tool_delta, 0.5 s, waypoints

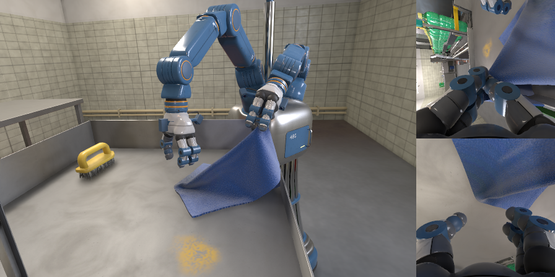R -93 248 601, -5 99 -13, 66 -7 -74, 57, tips 0 -41 116, 15 39 117, -15 39 117. L 115 166 584, -49 54 -68, 9 81 58, 0, tips 0 4 115, 17 -5 118, -19 -10 120. Camera 1275, -1 32 95, 100 4 0

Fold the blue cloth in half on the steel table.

R513506517506519573501t500500500i500500500m500500500 L500500500t500491494i499507496m504513494
